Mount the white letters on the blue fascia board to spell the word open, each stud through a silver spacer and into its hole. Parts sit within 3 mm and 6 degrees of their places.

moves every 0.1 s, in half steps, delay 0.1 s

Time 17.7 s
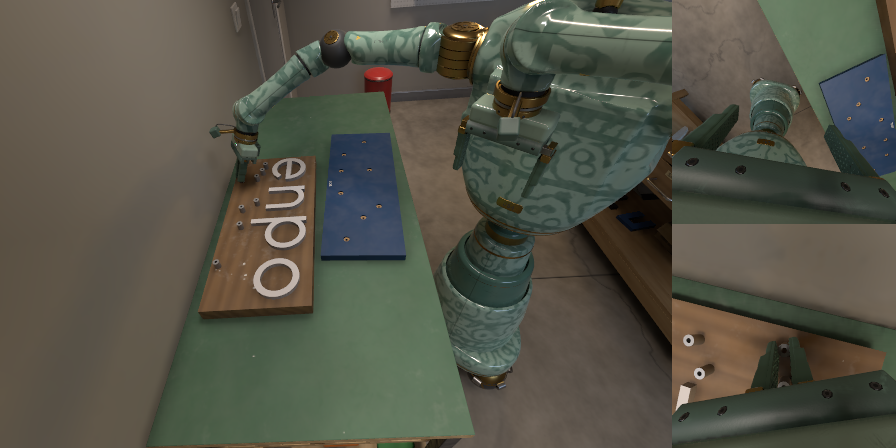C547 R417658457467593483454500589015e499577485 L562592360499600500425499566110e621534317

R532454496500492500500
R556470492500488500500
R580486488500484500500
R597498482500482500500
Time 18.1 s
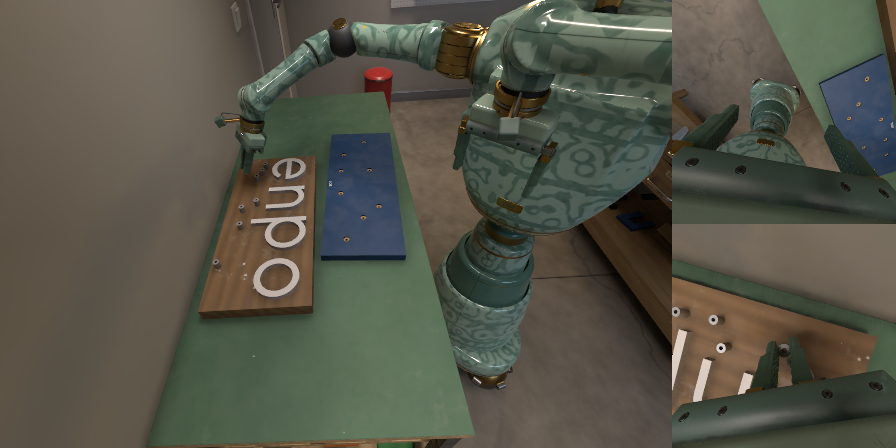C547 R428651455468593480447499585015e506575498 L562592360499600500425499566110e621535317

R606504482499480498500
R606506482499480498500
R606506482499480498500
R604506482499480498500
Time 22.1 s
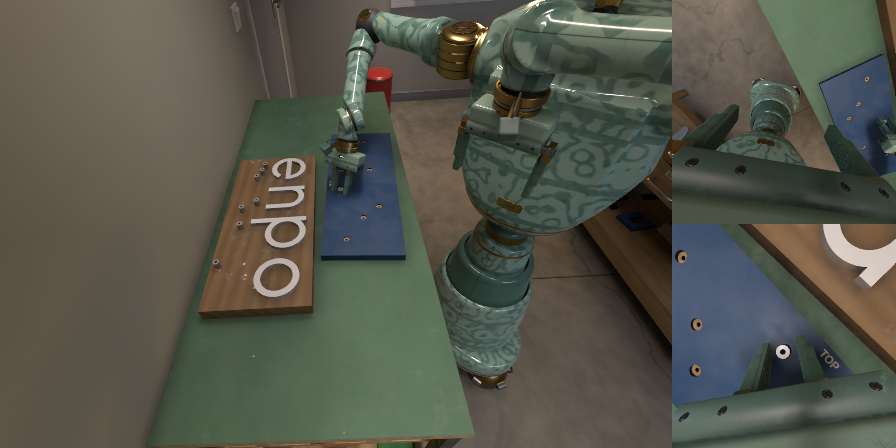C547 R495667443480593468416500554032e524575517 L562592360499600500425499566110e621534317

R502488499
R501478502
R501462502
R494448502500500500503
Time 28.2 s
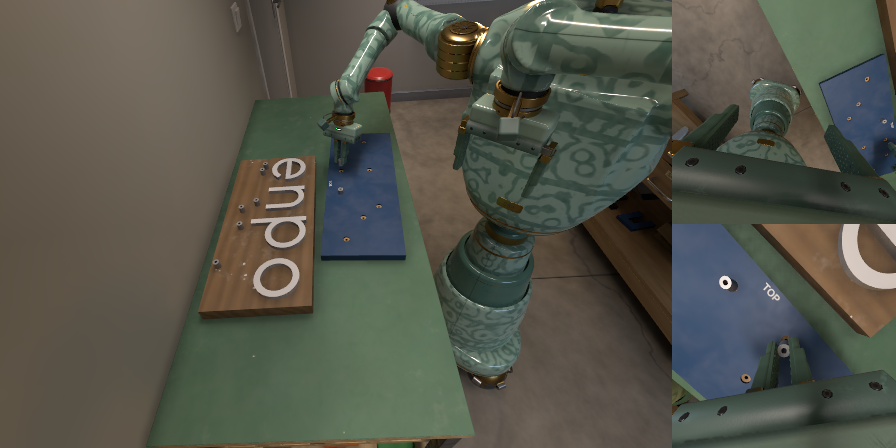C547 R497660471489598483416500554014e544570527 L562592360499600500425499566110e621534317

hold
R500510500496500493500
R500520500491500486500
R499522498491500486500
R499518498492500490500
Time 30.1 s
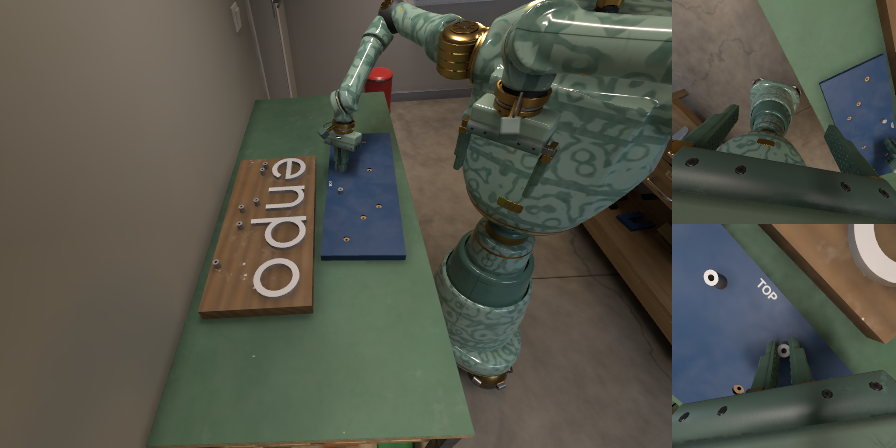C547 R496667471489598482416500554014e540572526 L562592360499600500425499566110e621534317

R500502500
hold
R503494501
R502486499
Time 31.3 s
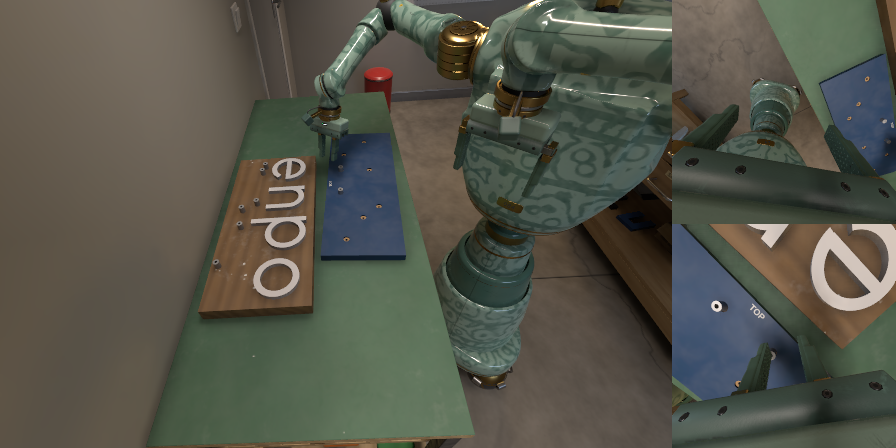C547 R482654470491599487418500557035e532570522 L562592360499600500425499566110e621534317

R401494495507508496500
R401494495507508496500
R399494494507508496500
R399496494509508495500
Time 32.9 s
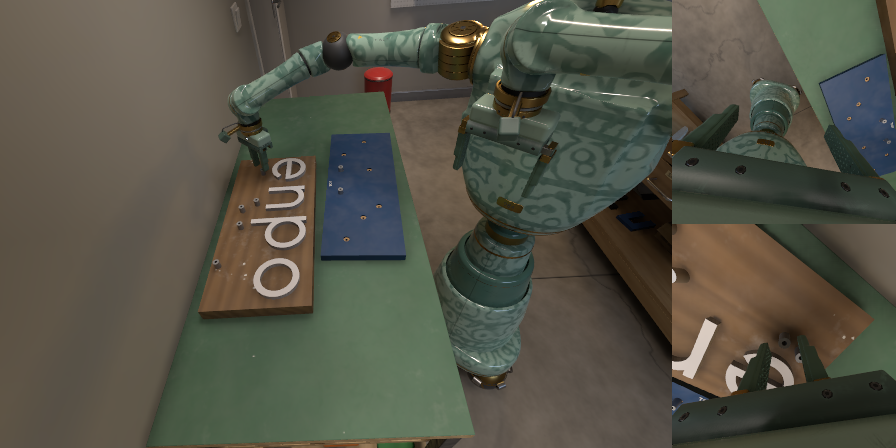C547 R433658468500600500426500567035e499580485 L562592360499600500425499566110e621534317

R500520500
R500514500
R500510500
hold
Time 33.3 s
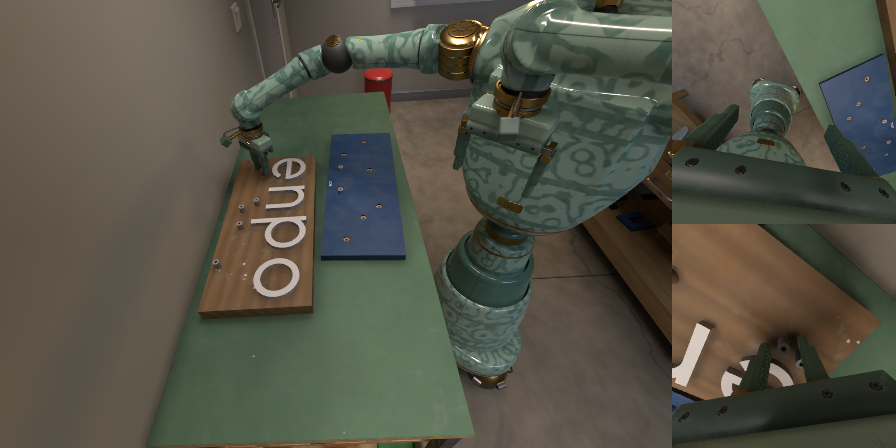C547 R433662468500600500427500568035e499582484 L562592360499600500425499566110e621534317

R502502499
hold
R501500502500500500465
R501498502
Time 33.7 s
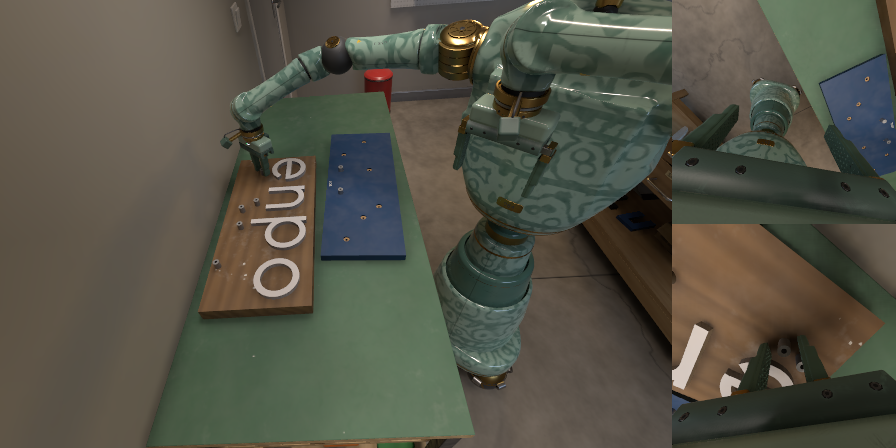C547 R433663468500600500427500568033e499582484 L562592360499600500425499566110e621534317

hold
hold
R500494500
R500484500
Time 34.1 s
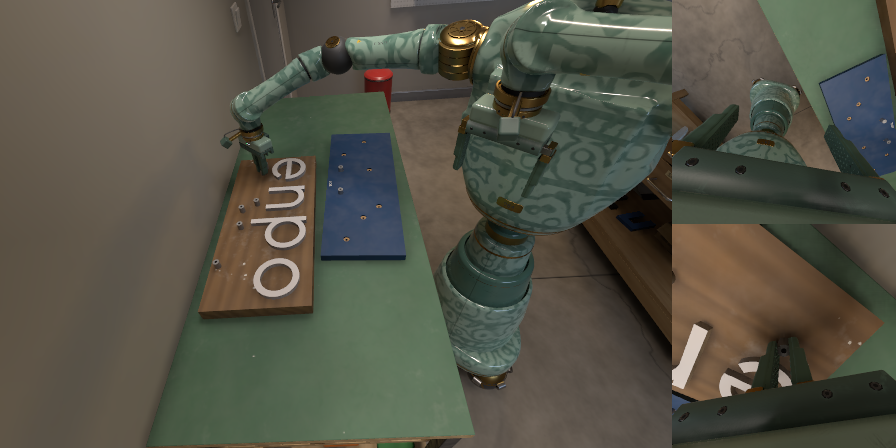C547 R433663469500600500427500568014e499582484 L562592360499600500425499566110e621534317

R504470501
R508452504
R525450511
R546462518
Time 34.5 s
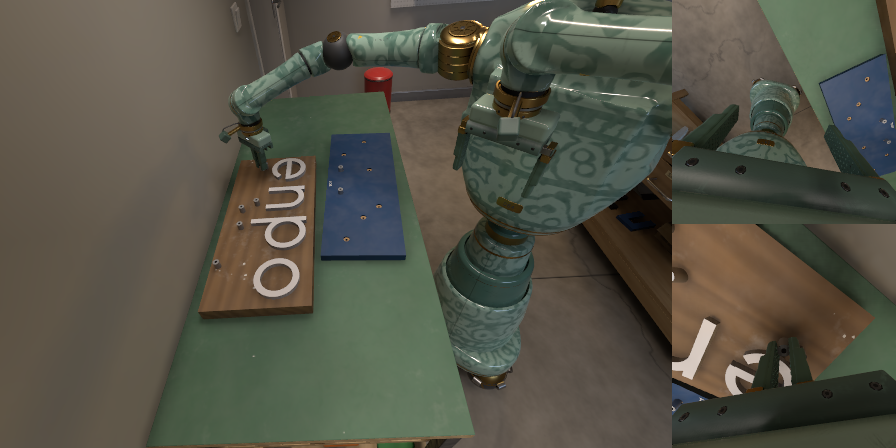C547 R434655469500600500427500568014e501578490 L562592360499600500425499566110e621534317

R570480527
R588494536
R600500540e566482583
R603502542501500497500e569488574
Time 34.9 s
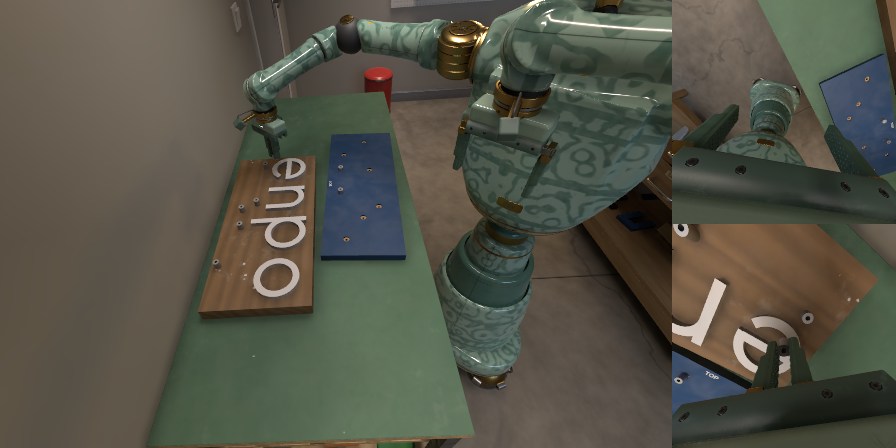C547 R449651475499600500427499568014e513573507 L562592360499600500425499566110e621535317

R604504541e575488568
R604504539e580484562
R602504540
R603504542
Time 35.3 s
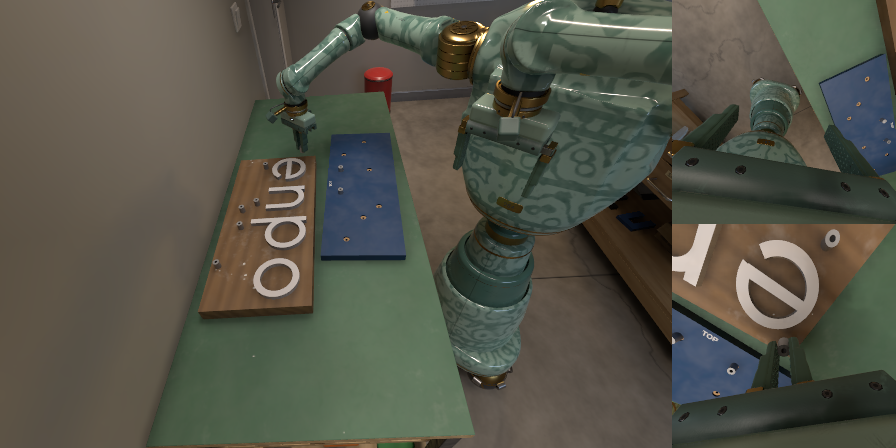C547 R472652483499600500427499568014e530570521 L562592360499600500425499566110e621534317

R600506540
R597506539e585486535
R583512533e574496526
R563524523
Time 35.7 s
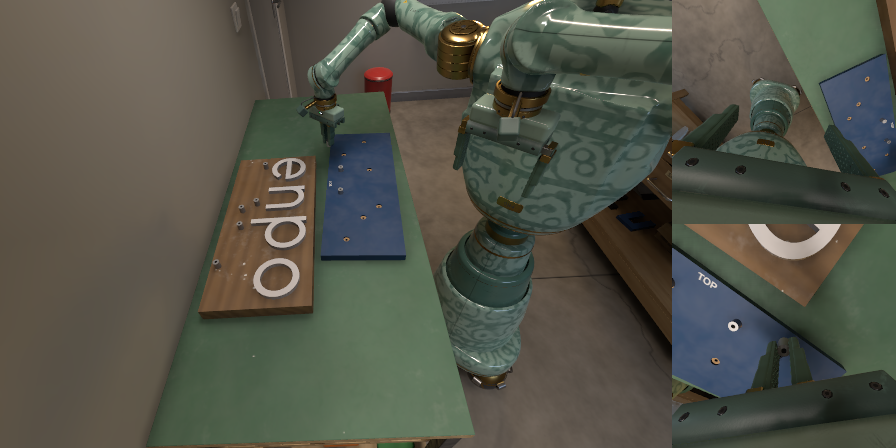C547 R492653492499600500427499568014e548567529 L562592360499600500425499566110e621534317

R536528513
R515524508
R503516503
hold
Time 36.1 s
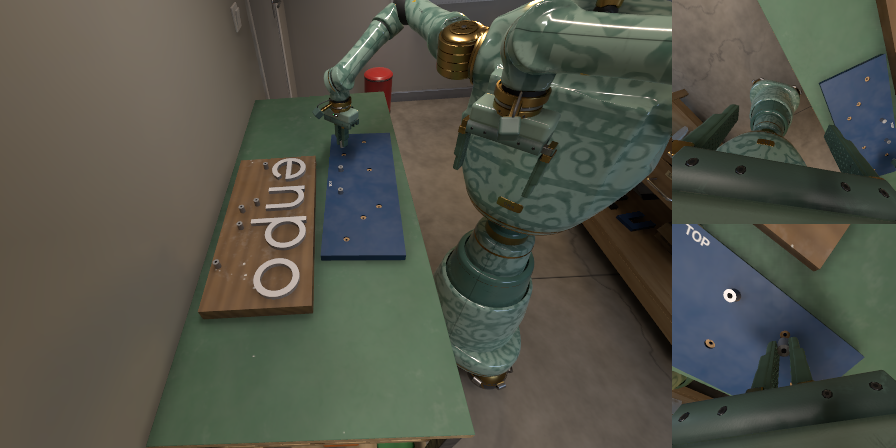C547 R499658494500600500427500568014e550568529 L562592360499600500425499566110e621534317

hold
hold
hold
R504512501494500496500
R505524503490500489500
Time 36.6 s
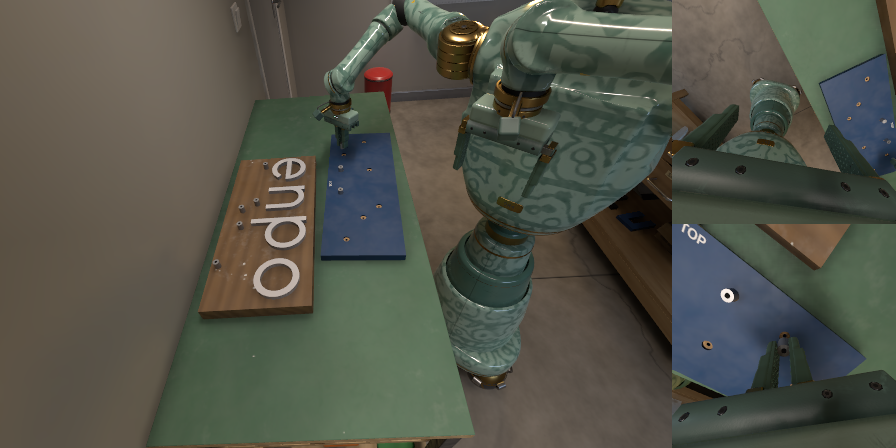C547 R499659494500600500427501568014e550568529 L562592360499600500425499566110e621534317

R503526503489500487500
R501522502490500491500e491520497
R500518500494500496500
R502514499
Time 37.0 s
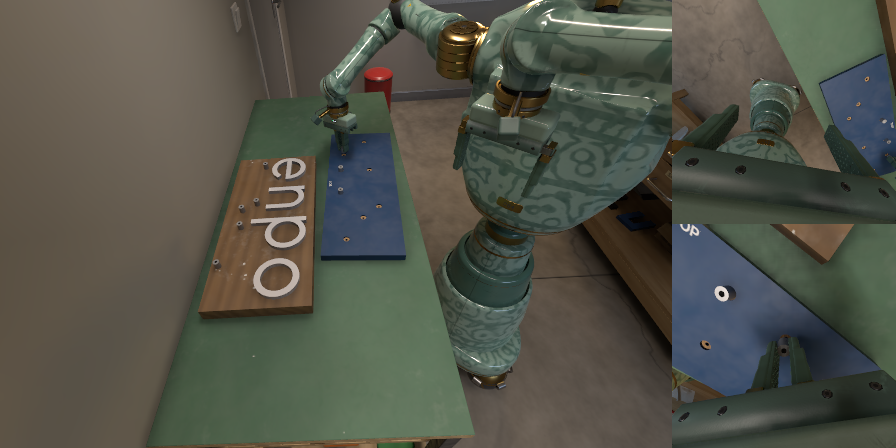C547 R500665495509599492427512568014e548572529 L562592360499600500425499566110e621535317

R499508503
R497504503503500501500
R499504503510500509500
R502504499516500518500
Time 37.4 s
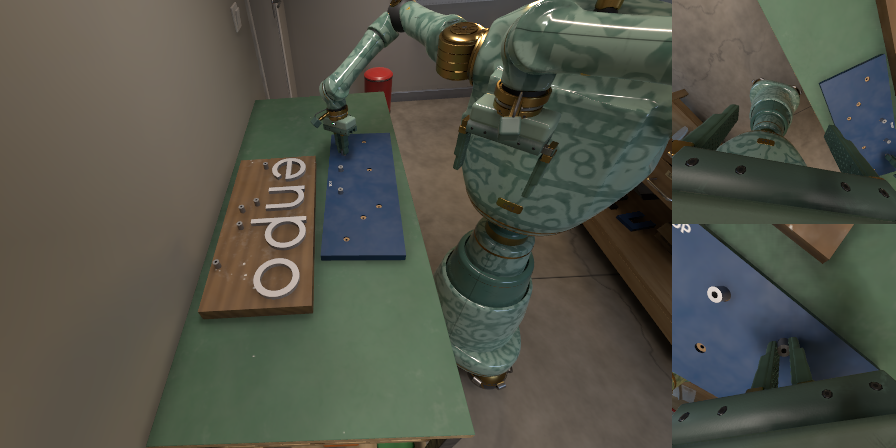C547 R500667495508599494427510568014e547571528 L562592360499600500425499566110e621535317

R502502499511500513500
R501502497
hold
hold
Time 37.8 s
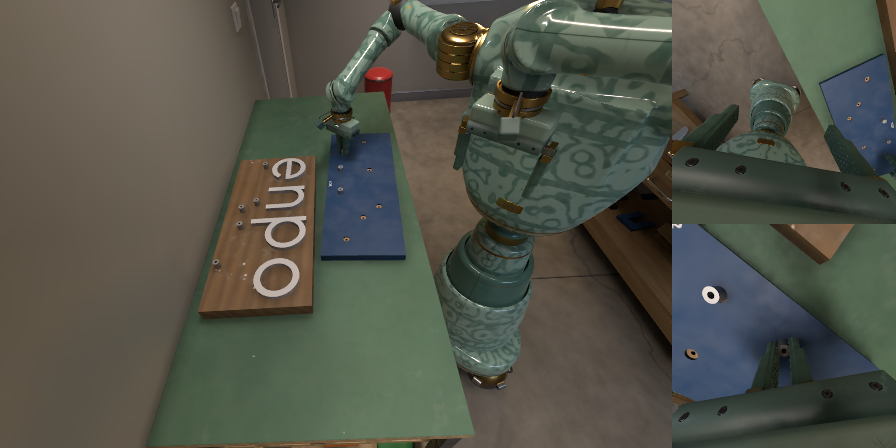C547 R500667495500600500426500568014e548571529 L562592360499600500425499566110e621535317

R500504500500500500518
hold
R500502500
hold
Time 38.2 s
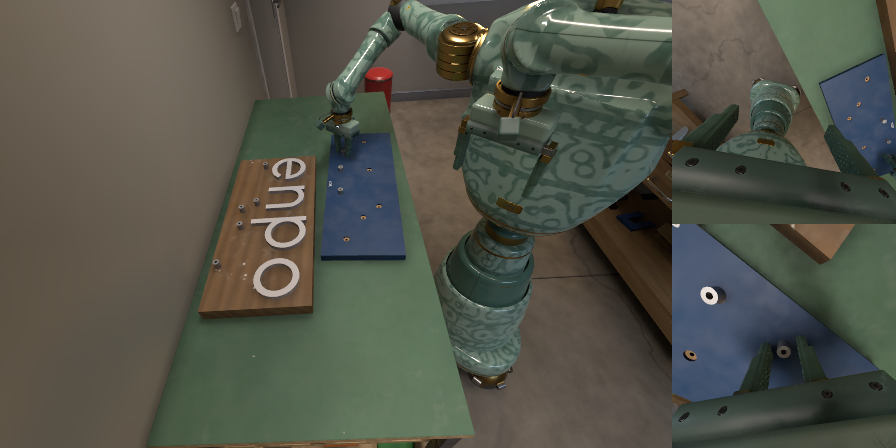C547 R500668495500600500426500568032e548571528 L562592360499600500425499566110e621535317

R502492499
R502484499
R500470500
R498452501e518486504
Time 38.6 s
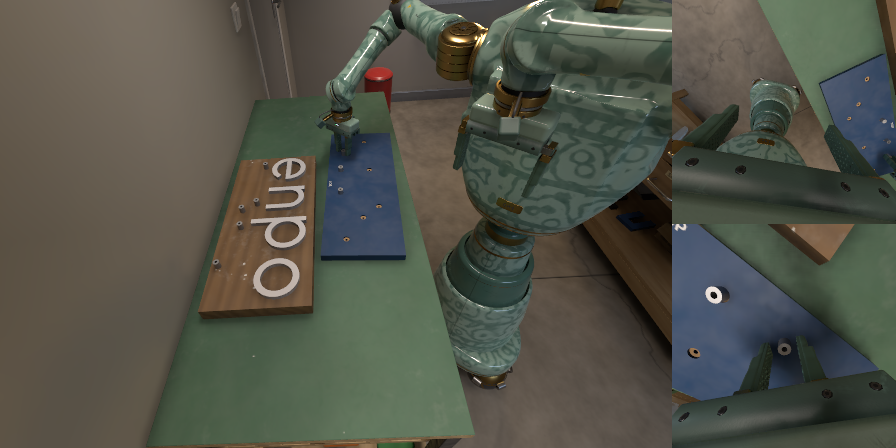C547 R500664495500600500426500568032e549569529 L562592360499600500425499566110e621535317

R488446496500506500503e506488500
R467454490500512500500e484488495
R439470482499518498500e453496486
R416484475499526498500e428506475
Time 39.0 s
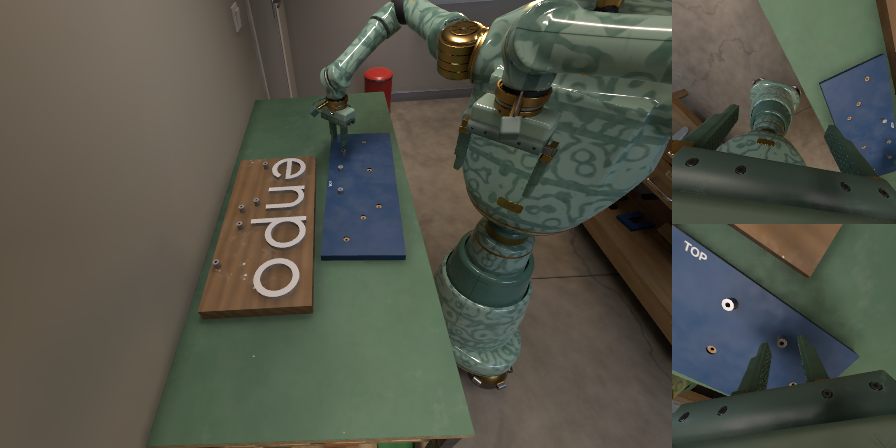C547 R492654493500600500432500574035e546567528 L563592360499600500425499566110e621534317

R404492471500530500500e420512468
R401494470500530500500e417512460
R401494470500530500500e420514455
R399494469501530502500e420520449
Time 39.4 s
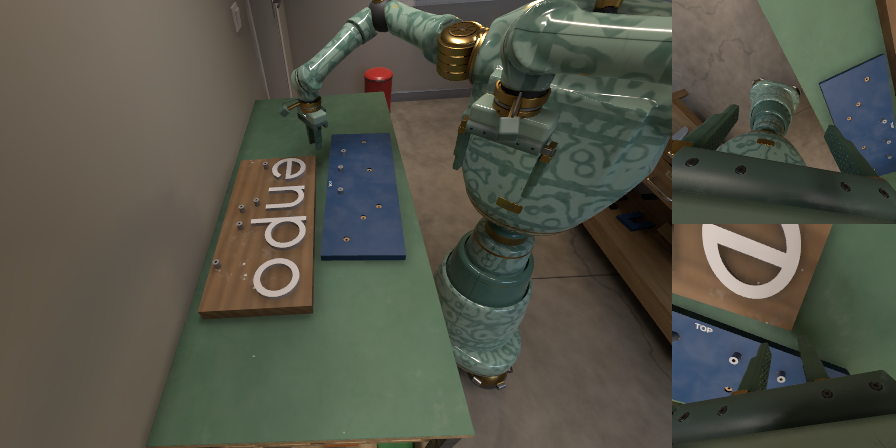C547 R471653487501600500451501587035e528570519 L562592360499600500425499566110e621535317

R397494471501532502500e427520446
R397494471501532502500
R399494470501530502500
R402496472501530502500
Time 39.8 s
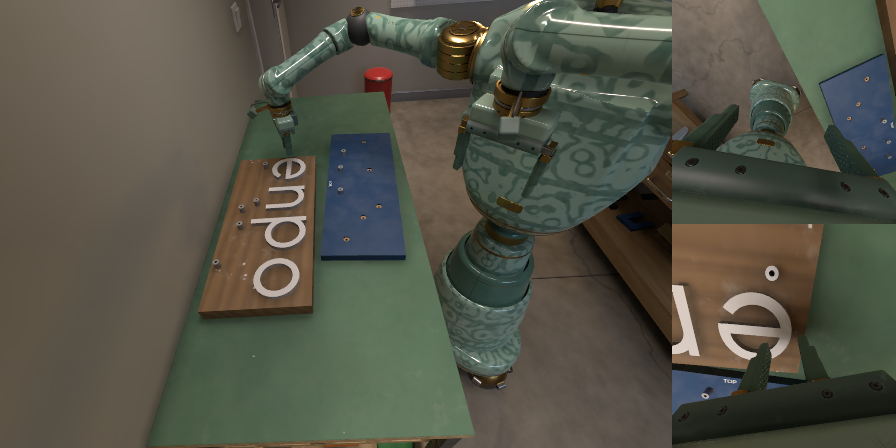C547 R449652480501600500472500596035e512574506 L562592360499600500425499566110e621534317

R416506475501526502500
R439518482501518502500
R463524491501512502500
R483522499
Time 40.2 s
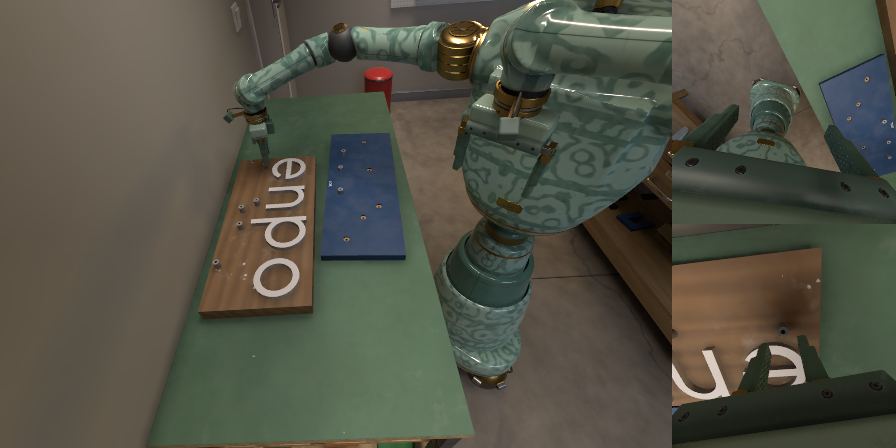C547 R435656476501600500487500599035e502578491 L562592360499600500425499566110e621534317

R494516502
hold
hold
hold
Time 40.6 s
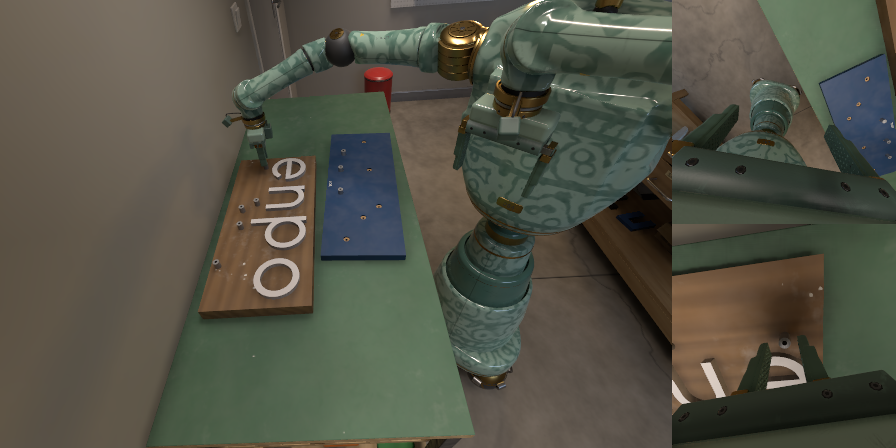C547 R434658476500600500487500599035e501579490 L562592360499600500425499566110e621534317

hold
R503500501
R503498501
hold
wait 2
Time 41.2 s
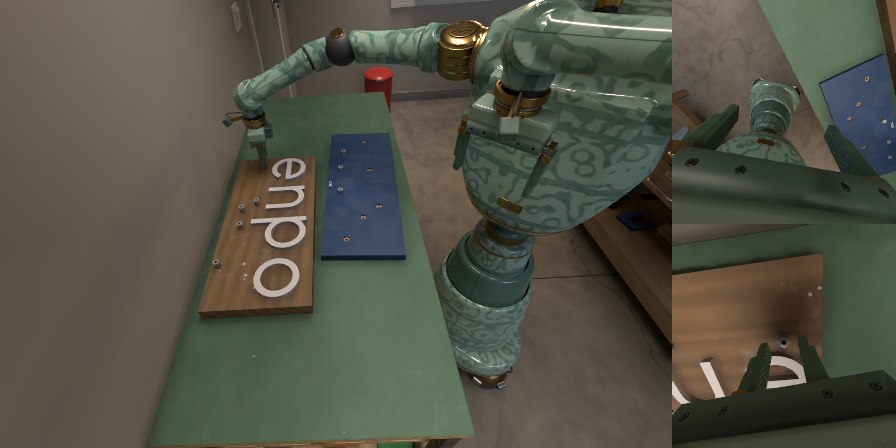C547 R434658476500600500487500599035e501579490 L562592360499600500425499566110e621534317

R500510500
R500520500
R501520502
R500514500
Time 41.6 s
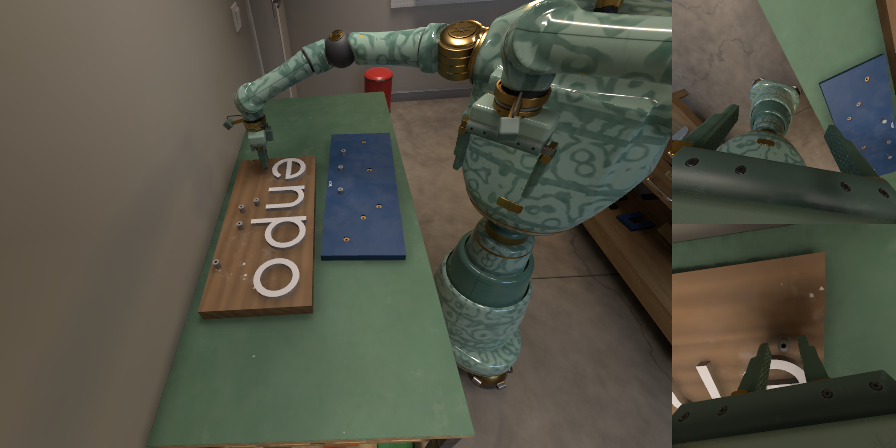C547 R434661476500600500487500599035e501580489 L562592360499600500425499566110e621534317

R502510499
R502506499
hold
hold
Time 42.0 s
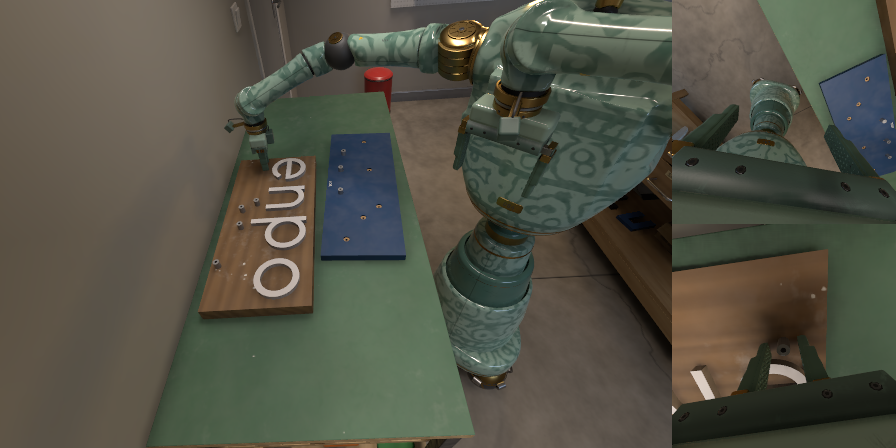C547 R434662476500600500487500599035e501581489 L562592360499600500425499566110e621534317

R500500500500500500465
hold
hold
hold
R502496499
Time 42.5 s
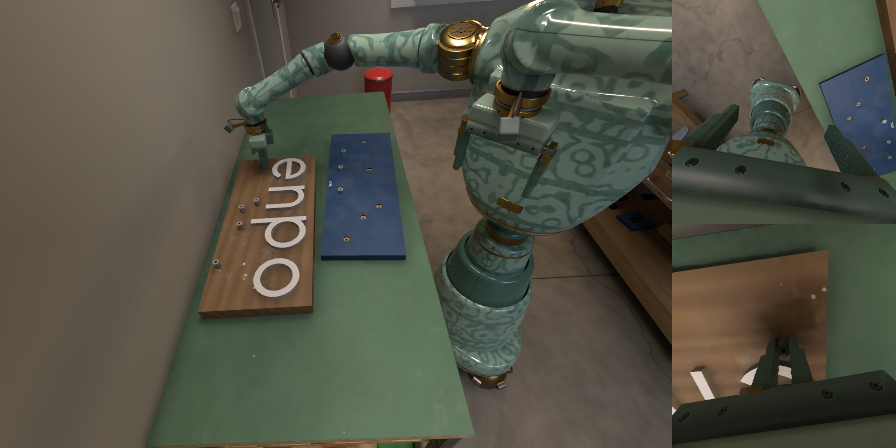C547 R434663476500600500487500599015e500581488 L562592360499600500425499566110e621534317

R502488499
R503478501
R503462503
R511452507
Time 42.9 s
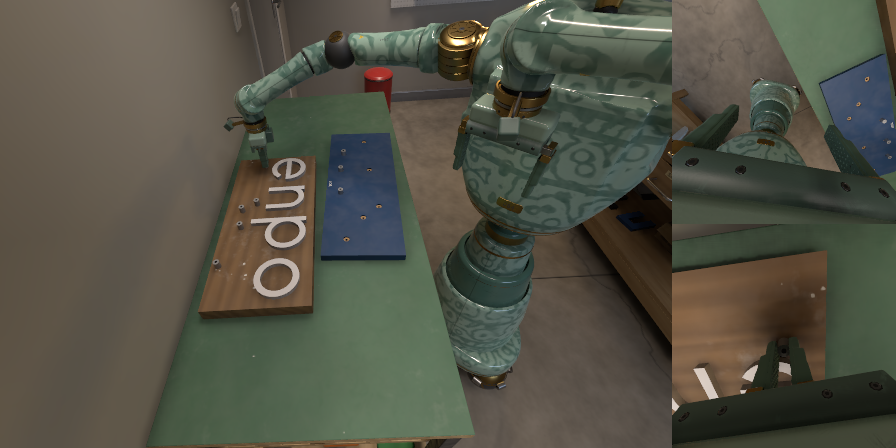C547 R435659476500600500487500599014e502579491 L562592360499600500425499566110e621534317

R532456515
R555468526
R575484534
R589496540
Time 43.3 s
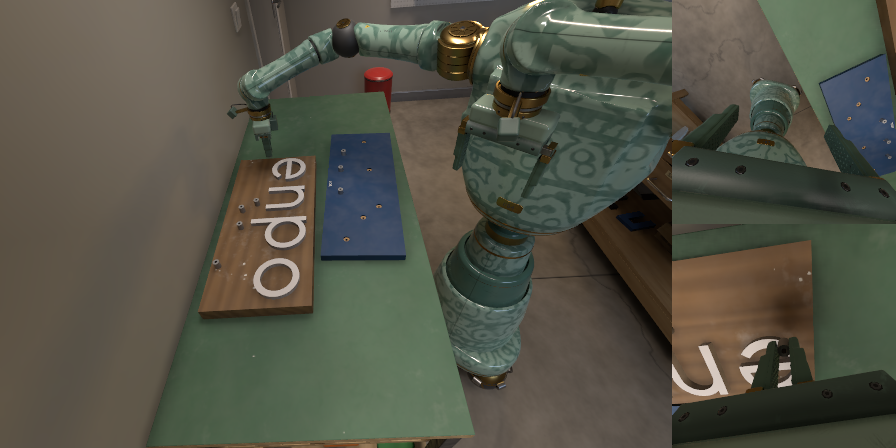C547 R443651480499600500487499599014e510574504 L562592360499600500425499566110e621534317

R596502542e571484573
R599502543
R599504543
R597504544
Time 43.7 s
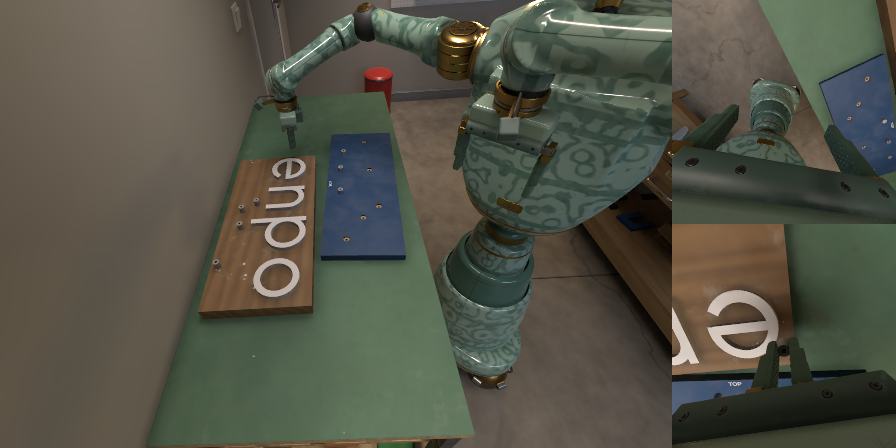C547 R463651489499600500487500599014e527570519 L562592360499600500425499566110e621535317

R597504544e580484545
R599502543e585488541
R599502543e587484534
R597502543e589482527
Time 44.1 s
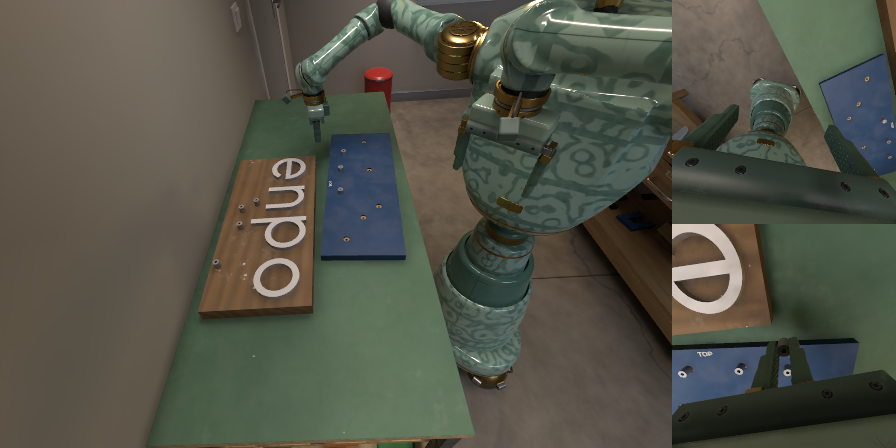C547 R484652498499600500487500599014e545566528 L562592360499600500425499566110e621534317

R595504544e589484521
R594504542e592486516
R594504540e587474507
R591508539e571454497
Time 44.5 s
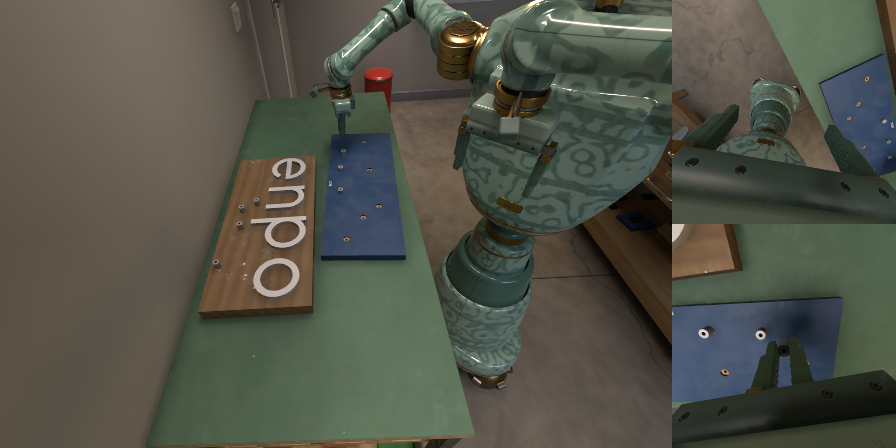C547 R504652507499600500487500599014e565562531 L562592360499600500425499566110e621535317

R570518532e538456494
R545526521e511474494
R523526511e495488497
R508520504e485496499
